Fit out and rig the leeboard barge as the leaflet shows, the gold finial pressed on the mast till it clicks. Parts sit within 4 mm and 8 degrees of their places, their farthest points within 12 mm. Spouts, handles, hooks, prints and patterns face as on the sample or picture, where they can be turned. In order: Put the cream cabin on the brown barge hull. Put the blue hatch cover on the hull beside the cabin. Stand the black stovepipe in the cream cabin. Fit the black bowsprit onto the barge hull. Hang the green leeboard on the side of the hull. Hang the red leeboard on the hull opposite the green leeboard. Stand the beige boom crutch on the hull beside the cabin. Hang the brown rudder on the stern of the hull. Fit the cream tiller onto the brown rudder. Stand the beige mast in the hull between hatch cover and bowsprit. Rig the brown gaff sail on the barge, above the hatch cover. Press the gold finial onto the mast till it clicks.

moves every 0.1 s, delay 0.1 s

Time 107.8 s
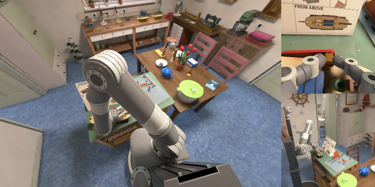C555 R451688340501569573597483515011t500484676i530597675m500518678r470603674e480547305

hold
Rt500505497m500492497
Rt500506497i500499500m500490496
Rt500507497m500488496r500506496
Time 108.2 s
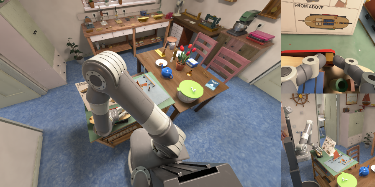C555 R451689340501569573597483515011t500484676i530597675m500518678r470603674e479548305

Rt500505498m500490497r500505497
Rt500502499m500497499r500502499
Rt500499500i500501500m500501500r500499500
Rt500497500m500502500r500498501
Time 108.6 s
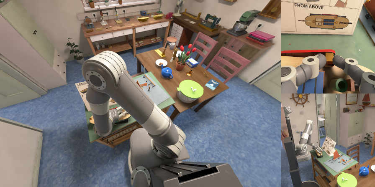C555 R451689340501569573597482515011t500484675i530596675m500518678r470605672e479548305

Rt500496500m500503500
Rt500495500m500504500
Rt500494500i500513493m500504500r500511493
Rt500495500i500517490m500502500r500514490
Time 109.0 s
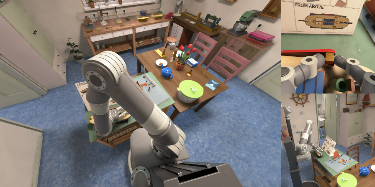C555 R451689340501569573597482515017t500481675i530597675m500521678r470603673e479548305

Ri500516490m500499500r500512492
Ri500515489m500499500r500506495
Ri500512490r500505496
Rt500499501i500510492r500507494
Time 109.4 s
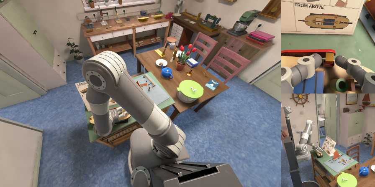C555 R451689340501569573597482515023t500476675i530614665m500523678r470615665e479548305

Rr500509493
R501499500
R501494500
R501488500
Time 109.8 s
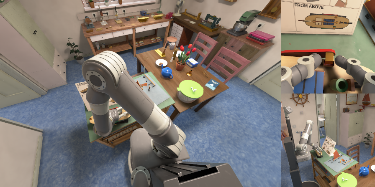C555 R451689340501569573597483515024t500475676i530624657m500523678r470624658e479548305

R502485501r500502498e513489498
R505486502
R511492502
R516498503
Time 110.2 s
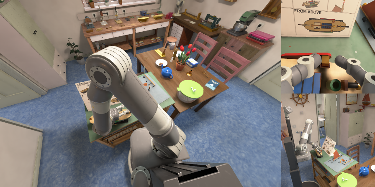C555 R452683340501569573597483515024t500475676i530625657m500523678r470623659e484544304

R516501504r500503497
R514501503
R508500501
R503500500
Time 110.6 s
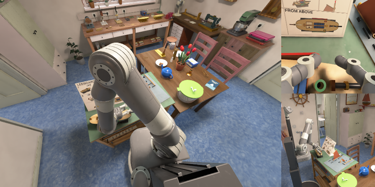C555 R458683341501569573597483515024t500475676i530624657m500523678r470623659e487542304

hold
hold
R500501500
R500503500
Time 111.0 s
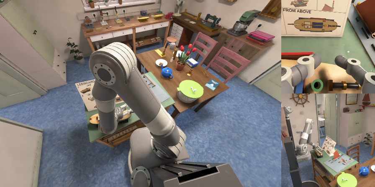C555 R459683341501569573597483515024t500475676i530625657m500523678r470622659e487542304

R500504500
R500505500
R500505500
R500499500t500497500
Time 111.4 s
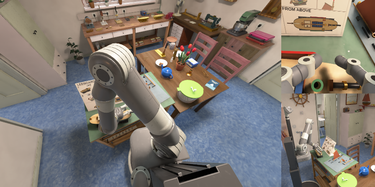C555 R459684342501569573597483515022t500477676i530625657m500523678r470622659e486543305

hold
hold
R500500500
hold
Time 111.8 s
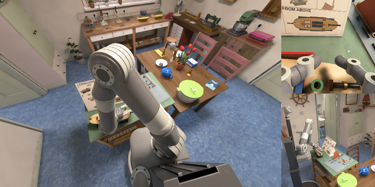C555 R459684341501569573597483515024t500475675i530624657m500523678r470622659e486543305

hold
R499490500499499500500t500499501
R496482502498496500500t500502501m500498500r500502498
R489484509495487500500t500504499i500498502m500492498r500501499
R481491516492477499500t500512496i500493506m500482494r500498502
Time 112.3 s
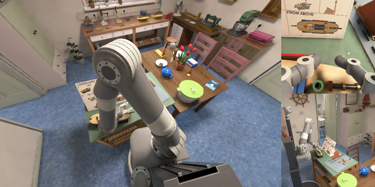C555 R457679342497570571596483521023t500475676i530625657m500522678r470622659e491539303

R478496519489472499500t500504499i500500501m500496499r500503497
R480498516488469498500t500499501i500502498m500505502r500504496
R488498508489468497500
R496499500489468496500m500506502r500505496
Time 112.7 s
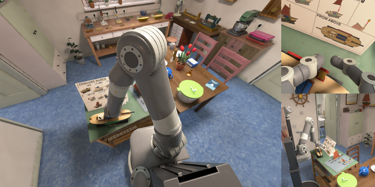C555 R448678349473581552578486561013t500480675i530623658m500516677r470621660e506533306

R502499495489468495500r500503497
R504499493490468493500r500504496
R501500494492468492500r500501499
R497501497493469491500r500501499
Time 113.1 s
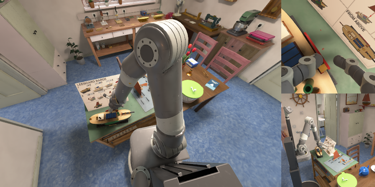C555 R448678346462590524539492592019t500478676i530625657m500520678r470624657e516530306

R495503500493469490500
R493503502494471490500
R495503503496478492500
R497502502498485494500
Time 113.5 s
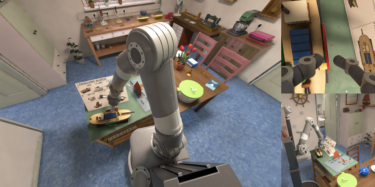C555 R446679345470596500494498600019t500478676i530625657m500520678r470625657e512532308

R499501500499492497500
R499500499
hold
hold
R499506500500500501500
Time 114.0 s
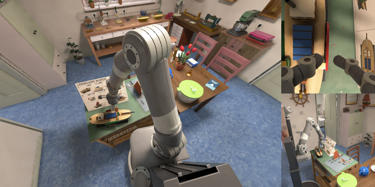C555 R445679345474597496484500599019t500478676i530625657m500520678r470625657e509534310

R499513500500500502500
R500517500499500502500
R500518500
R500516500
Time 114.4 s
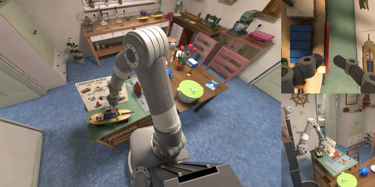C555 R445684345473596495484501599019t500478676i530625657m500520678r470625657e508536314

R500514500
R500508500
hold
hold
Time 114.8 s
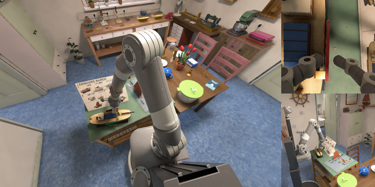C555 R445690345472596495484501599019t500478676i530625657m500520678r470625657e506540319

Rt500504500m500496500
Rt500505500m500495500
Rt500505500
Rt500505500m500495500
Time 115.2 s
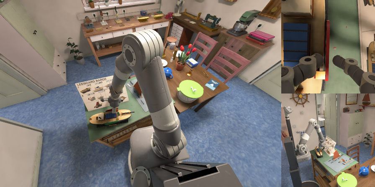C555 R445690345472596495484501599014t500480676i530625657m500518678r470625657e506540319

Rt500505500m500495500
Rt500505500m500495500
Rt500501500m500495500
Rm500495500
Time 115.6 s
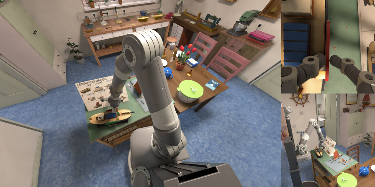C555 R445690345472596495484501599004t500485676i530625657m500512678r470625657e506540319

Rt500504498i500499501m500496498r500499501
Rt500510496i500495505m500489494r500494505
Rt500515494i500493506m500483491r500493506
Rt500515494i500493506m500481491r500492506
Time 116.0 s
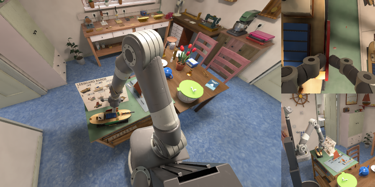C555 R445690345472596495484501599001t500486676i530623658m500510678r470622659e506540319

Ri500492506r500492506
Ri500492506r500492506
Ri500492506r500492505
Ri500492505r500492505
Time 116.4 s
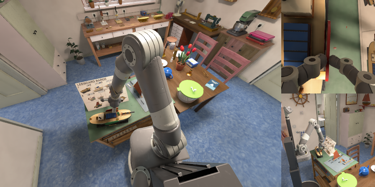C555 R445690345472596495484501599000t500487676i530613666m500510677r470613666e506540319

Ri500492505r500492505
R501500500500499501500i500492505r500492505
R501500500501499502500i500492505r500492505
R501501499501499503500r500491504
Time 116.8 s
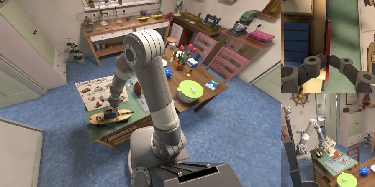C555 R445690345471596495483500599000t500487676i530604672m500510677r470603672e507540319

R502502499500499505500
R502502500499499506500
R502503500498500506500m500481491r500498501
R502503500499500505500
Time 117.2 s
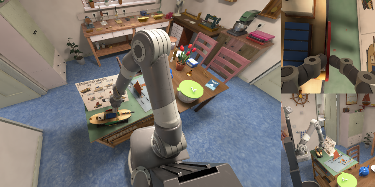C555 R445691345465593494482499598000t500487676i530600675m500510678r470595675e513541324

R502503500
R500500500500500499500
hold
hold
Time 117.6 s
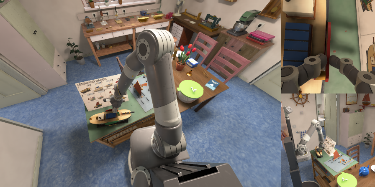C555 R445691345463593494482499598000t500487676i530600675m500510678r470595676e516542327

hold
hold
hold
R501500500
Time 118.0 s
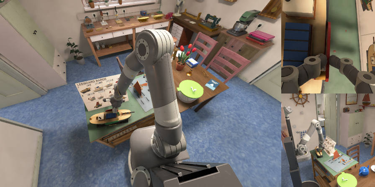C555 R445691345463593494482499598000t500487676i530600675m500510678r470595676e516541327

R502500499502500504500
R503501499504500507500
R503502500503500506500
R502502499502500503500
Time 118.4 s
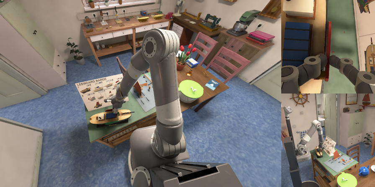C555 R445691345457590498482494598000t500487676i530599675m500510678r470595676e521543330

R501502499
R500500500499500499500
hold
hold
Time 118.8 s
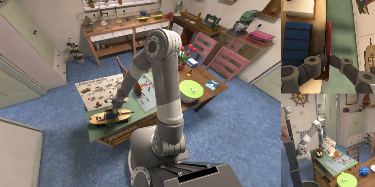C555 R446691345457590498482494598000t500487676i530599675m500510678r470595676e524543331

hold
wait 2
R501500500t500507497m500489495
Rt500501500m500499500
Rt500499500m500501500
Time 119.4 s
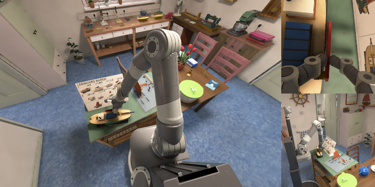C555 R446691345457590498482494598000t500487676i530599675m500511678r470595676e524543331

Rt500497500m500502500
Rt500496500m500503500
Rt500494500i500506497m500505500r500507497
Rt500493500i500514491m500505500r500518490
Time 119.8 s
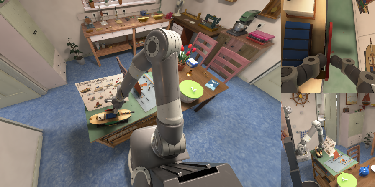C555 R446691345457590498482494598006t500485676i530600675m500514678r470595676e524543331

Rt500493500i500518488r500520489
Rt500494500i500513491r500519488
Ri500511491r500514489
Rt500497501i500508493r500509492
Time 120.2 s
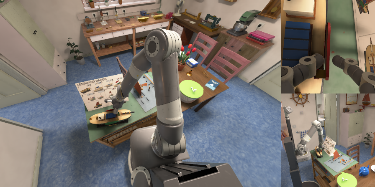C555 R446691345457590498482494598016t500479675i530617664m500518678r470617664e524543331

Ri500505496r500506495
Ri500508493r500504497
Ri500505496
Ri500503497
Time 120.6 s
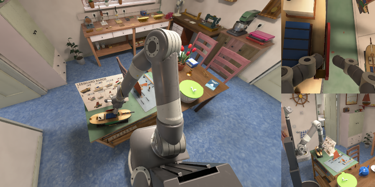C555 R446691345457590498482494598017t500478675i530623658m500518678r470625657e524543331

R500498499t500499501
R500492499
R501486499
R501483500t500502500
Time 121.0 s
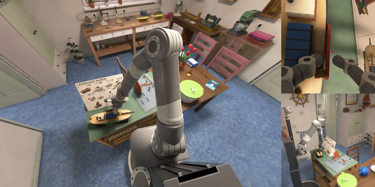C555 R446688345457590498482494598018t500477676i530625657m500518678r470625657e524542330

R503486502
R509492505
R513498507
R514501507t500501500
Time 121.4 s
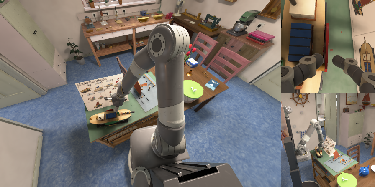C555 R449683346457590498482494598016t500479676i530625657m500518678r470625657e526538324

R511501505
hold
hold
hold
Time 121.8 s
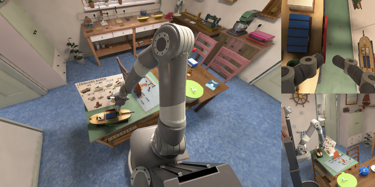C555 R452684348457590498482494598015t500480676i530625657m500518678r470625657e530538325

hold
R500501500
R500503500
R500504500
R500504501501500499500
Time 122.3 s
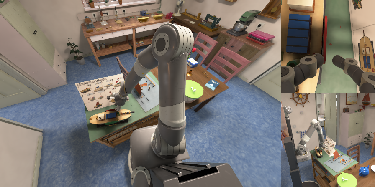C555 R452684348457590498482494598015t500480676i530625657m500518678r470625657e529538326

R499504500
R499505500
R500505500500500499500
R500500500500500500500
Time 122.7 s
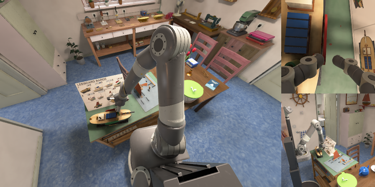C555 R452686348458591498482493598015t500480676i530625657m500518678r470625657e528539327

hold
hold
Rt500499500
R500500500
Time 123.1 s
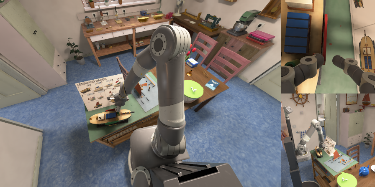C555 R452686348458591498482493598015t500480676i530625657m500518678r470625657e528539326

hold
R501497500
R501488500500500499500
R506477502500499499500t500494500m500506500
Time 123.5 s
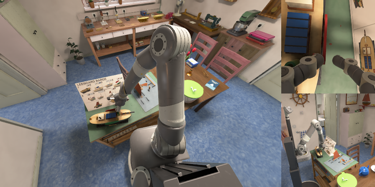C555 R452685348458591498482493598015t500480676i530625657m500518678r470625657e528539326

R519469504501497498500t500491500m500508500
R533465507501496497500t500492500
R540463510501495496500
R543464511500494495500
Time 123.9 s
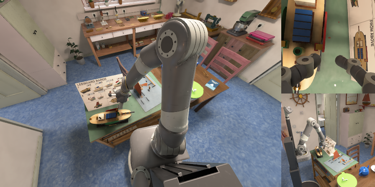C555 R460673350460592498478493597028t500473676i530625657m500524678r470625657e532530312

R545466514500494495500
R547471518501494495500
R548479524501493494500
R547487529501493494500
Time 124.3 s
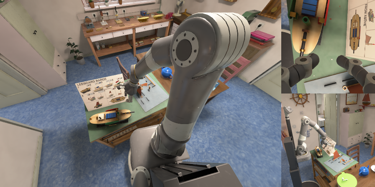C555 R480658356467594497470492595032t500471676i530625657m500526678r470625657e536524295

R546494536501493494500
R544500540501493494500
R541504542502494495500
R537510543502494495500
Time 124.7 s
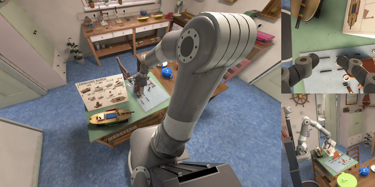C555 R500654370475597496459493591032t500471676i530625657m500526678r470625657e540525300

R533519543502494495500
R528528543503495496500
R523534542503496496500
R521537540503496496500
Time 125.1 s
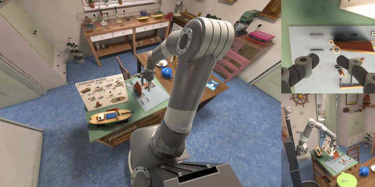C555 R515662389481598496451494587032t500471676i530625657m500526678r470625657e546533316

R519539539503496497500
R518539539503496497500
R518539538503496497500
R516536534503497497500
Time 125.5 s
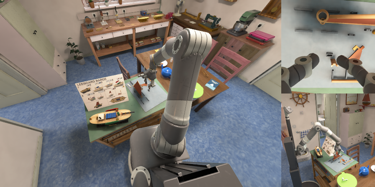C555 R524679407486599498445494583032t500471676i530625657m500526678r470625657e549546335

R512528526502498498500
R506517517502498499500
R502508508
hold
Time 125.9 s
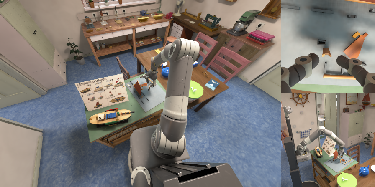C555 R530691418489599499441495581032t500471676i530625657m500526678r470625657e550558345

hold
hold
R501508499500499500500
R501516498500498499500
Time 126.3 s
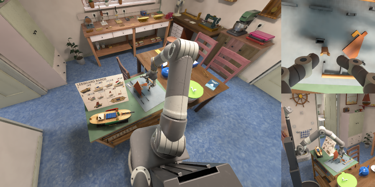C555 R530692419489599500441494581032t500471676i530625657m500526678r470625657e550558346

R501520499
R500521499
R501519499
R500516500
